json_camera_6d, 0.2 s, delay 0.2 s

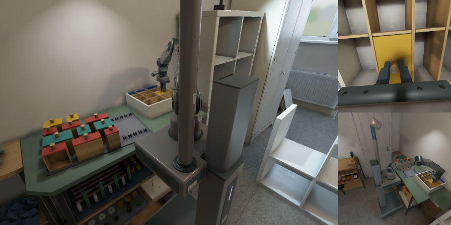R -49 -185 1390, 1 88 47, -65 -35 67, 20. Base. Camera 617, -2 -88 -48
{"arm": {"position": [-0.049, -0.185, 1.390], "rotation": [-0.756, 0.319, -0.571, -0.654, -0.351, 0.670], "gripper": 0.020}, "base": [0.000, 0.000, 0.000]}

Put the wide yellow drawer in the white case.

{"arm": {"position": [-0.048, -0.184, 1.391], "rotation": [-0.751, 0.322, -0.577, -0.660, -0.348, 0.665], "gripper": 0.042}, "base": [0.000, 0.000, 0.000]}
